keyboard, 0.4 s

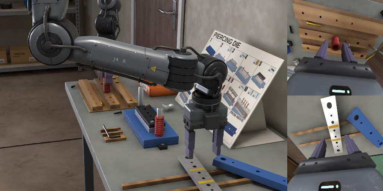R 155 510 963, 0 100 0, 97 -1 26, 61. L -132 528 1576, -1 100 0, -30 0 96, 44. Base. Camera 605, 0 35 94, 100 -1 0

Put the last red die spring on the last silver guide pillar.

L> a1 f4 x40
